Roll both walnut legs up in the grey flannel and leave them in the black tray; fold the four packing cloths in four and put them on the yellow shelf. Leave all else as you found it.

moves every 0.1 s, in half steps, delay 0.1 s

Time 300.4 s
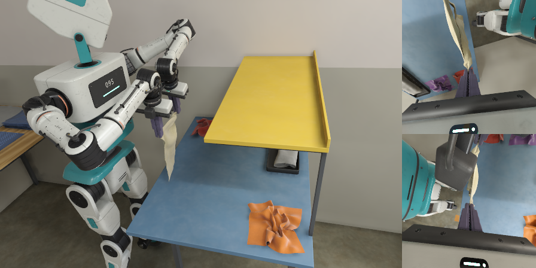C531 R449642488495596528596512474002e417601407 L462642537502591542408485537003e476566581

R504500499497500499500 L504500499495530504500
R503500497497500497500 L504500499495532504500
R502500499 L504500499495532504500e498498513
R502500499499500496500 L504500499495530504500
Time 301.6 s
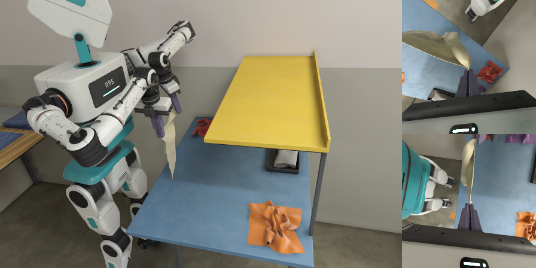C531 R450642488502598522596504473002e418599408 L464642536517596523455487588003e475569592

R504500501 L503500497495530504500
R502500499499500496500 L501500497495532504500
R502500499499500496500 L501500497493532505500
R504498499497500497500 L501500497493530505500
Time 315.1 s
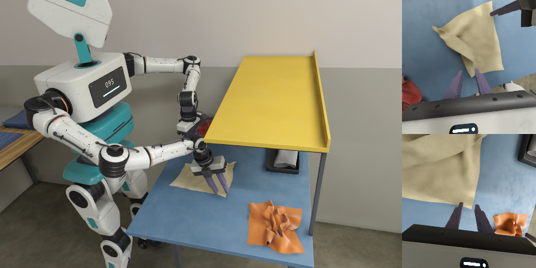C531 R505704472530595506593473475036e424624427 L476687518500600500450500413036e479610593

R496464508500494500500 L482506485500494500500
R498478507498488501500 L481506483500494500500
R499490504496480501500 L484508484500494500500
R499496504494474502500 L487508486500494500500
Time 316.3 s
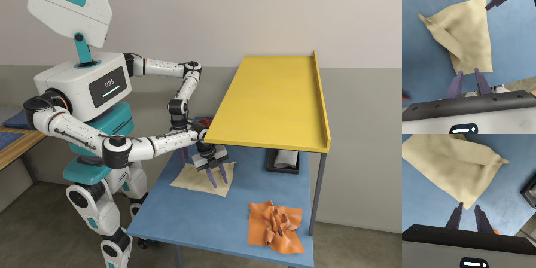C531 R505697475521597508593477527036e428618429 L466691509500600500462500408036e480614583

R499500504494470502500 L487506488500494500500
R499500504492470503500 L487506488500494500500
R499500504492470503500 L489506487500496500500
R499500504492470503500 L489508487500496500500
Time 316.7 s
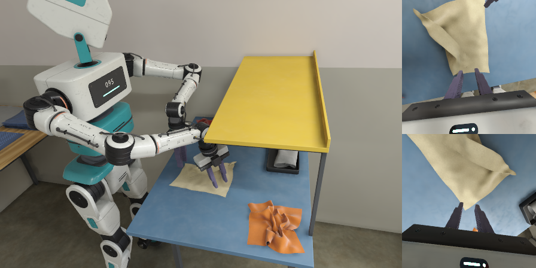C531 R504697476517598508585481549036e430617432 L464692506500600500465500406036e480615580

R499500503492470503500 L490508489500494500500
R499500503494470502500 L490506489500494500500
R499500503494470502500 L490506489500496500500
R501500502492470503500 L490506489500496500500
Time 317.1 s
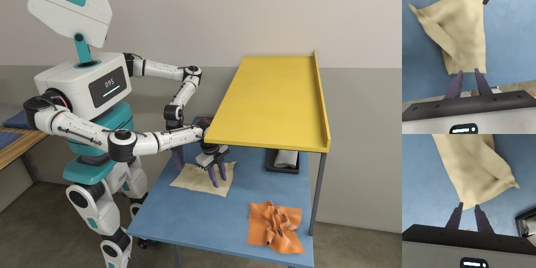C531 R504697477514599507573485566036e431617435 L462694504500600500469500405036e480617576

R501500502492470503500 L492506488500494500500
R499500504492470503500 L492506488
R499500503492470503500 L492506488499496498500
R499500504492470503500e508490518 L492506488499494498500
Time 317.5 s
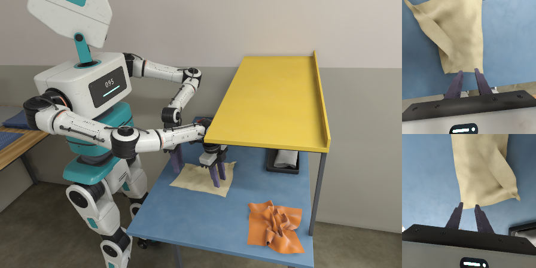C531 R504697478511599504554491584036e432616439 L459695501500600500472500404036e479618573

R501500502492470503500 L493506487498494501500
R501500502492470503500 L494506489499494503500e499500490
R501500502494472502500 L495506491500496500500
R501500502494476502500 L495506491500496500500
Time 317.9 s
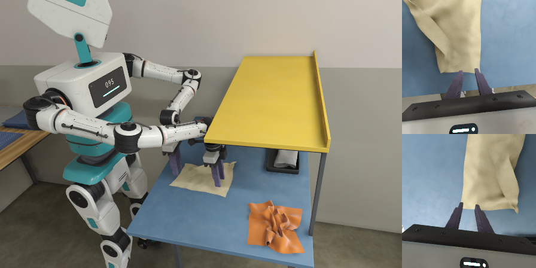C531 R504697478508600500534497594036e434615443 L458696499500600500477500403036e479619571

R501500502496482501500 L495504493
R501500502496488501500 L499502496500498500500
R500500500498494501500
R500500500
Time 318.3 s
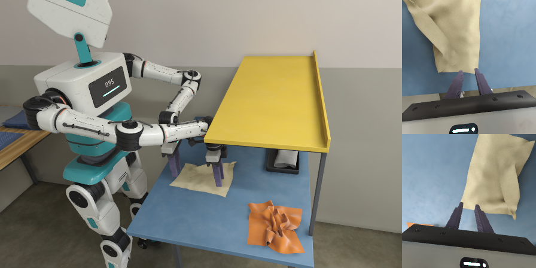C531 R504697479507600498522500598036e435614445 L457697497500600500478500402036e479620569

hold
hold
R502506499 L499508498
R504514499501500502500 L499516496
R506524500 L499522496
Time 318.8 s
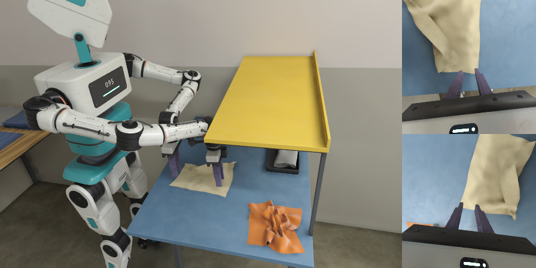C531 R504697478507600499522500598036e435615445 L457697498500600500478500402036e479620569

R508528499 L501526496
R509530497501500502500 L498530494
R511528496 L498530494
R508522499 L499522496
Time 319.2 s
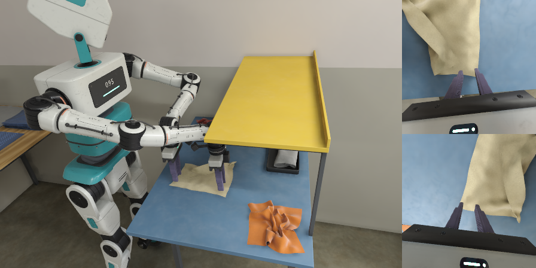C531 R506703478506600499521500598036e435618452 L457703497500600500478500402036e477623567

R504514499 L499514498
L499506498
R502502499
L500500500
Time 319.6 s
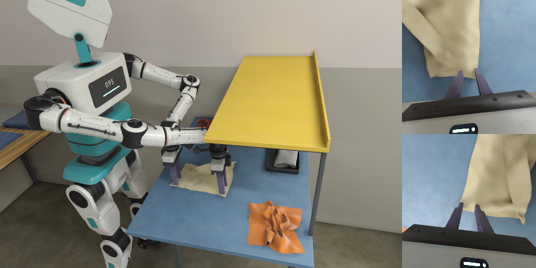C531 R507707478505600499521500598036e435619456 L457707496500600500478500402036e477625567

hold
R500502500 L500502500
R500510500 L500508500
R501516502 L501514502
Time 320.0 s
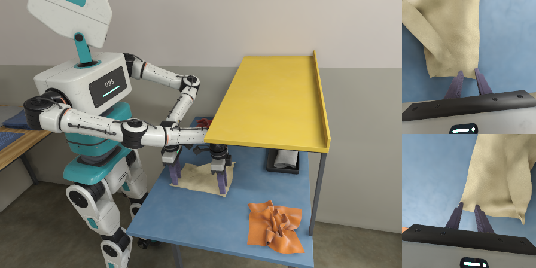C531 R507707478505600499521500598036e435619456 L457707496500600500478500402036e477625567

R501518502 L501516502
R500516500 L498516501
L498516501
R500514500
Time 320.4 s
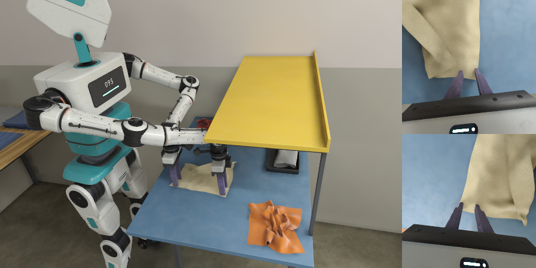C531 R507709478505600499521500598036e435620460 L457709496501600500478500402036e476626567

R500512500 L499512503
R500510500
L500510500
R500508500500500500495 L500510500500500500495
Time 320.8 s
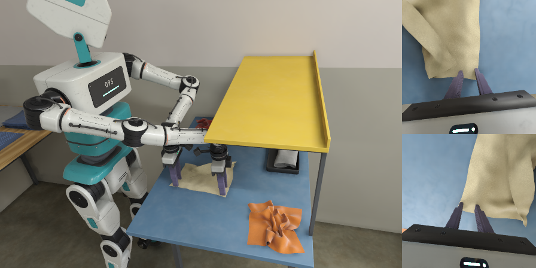C531 R507709478505600499521500598036e435620460 L457709496500600500478500402036e476626567

hold
L499508503
hold
L499510503
